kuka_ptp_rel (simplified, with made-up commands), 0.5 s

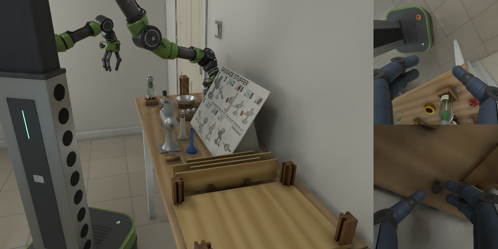R joints 40 23 52 -42 -72 -88, 433 -607 39, 0 0 -100, 49 87 0, 29, tips 0 -24 145, 12 22 147, -12 22 147. L joints -36 7 101 -12 -81 -157, 452 -32 187, -17 4 -98, 96 -20 -18, 49, tips 0 34 145, 12 -33 146, -12 -32 146. Torso joints 834. Base. Camera -1006 -848 545, 89 24 -40, 26 -97 -1

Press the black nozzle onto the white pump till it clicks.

R: PTP_REL {A1 0.04, A2 1.83, A3 -5.83, A4 -1.00, A5 3.01, A6 2.85}
R: GRIP(12.2)
R: SET_thumb({thumb_x 0.0, thumb_y 7.0, thumb_z 1.0})
R: SET_index({index_x 0.0, index_y -8.9, index_z 0.0})
R: SET_middle({middle_x 0.0, middle_y -8.9, middle_z 0.0})
L: PTP_REL {A1 0.01, A2 -0.05, A3 0.08, A4 0.01, A5 -0.01, A6 -0.01}
L: GRIP(49.7)
